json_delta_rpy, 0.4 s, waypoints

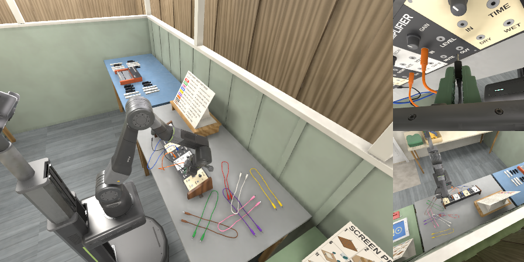R 455 -30 118, -22 44 -87, -59 -77 -24, 9. Base. Camera 164 -660 1012, 37 66 -65, 88 -47 2

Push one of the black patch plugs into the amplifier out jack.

{"arm": {"position": {"x": 2.2, "y": -0.6, "z": -4.6}, "rotation": {"roll": 0.0, "pitch": -0.1, "yaw": -0.1}, "grip": 0.00}, "base": {"forward": 0.1, "left": 0.1, "turn_left": 0.0}}
